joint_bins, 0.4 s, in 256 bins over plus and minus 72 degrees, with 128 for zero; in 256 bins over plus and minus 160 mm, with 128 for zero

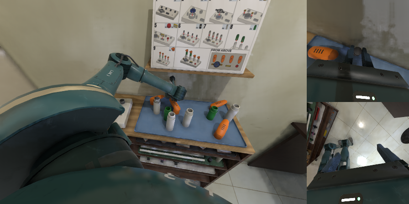R joints 90 92 -67 132 -74 107 -138, 282 -361 257, 0 0 -100, 0 -100 0, 110. L joints 88 53 -117 94 -150 76 115, 565 436 85, 51 63 -59, 78 -63 0, 23. Torso joints 410. Base. Head 49 41. Camera 84 64 526, 49 57 -66, 76 -65 0

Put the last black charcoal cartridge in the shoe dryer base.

126 129 127 129 126 125 127 255 124 116 127 130 124 168 150 32 135 128 128 128 128 128
